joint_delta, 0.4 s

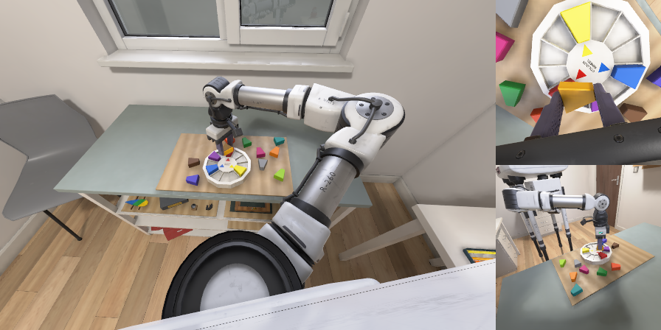R joints 57 108 -92 112 -74 82 10, 698 -2 95, 0 1 -100, -69 72 0, 42. Torso joints 500. Camera 244 -12 555, 61 -10 -79, -16 -99 0

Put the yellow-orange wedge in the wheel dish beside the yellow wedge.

R585506512558502495878494
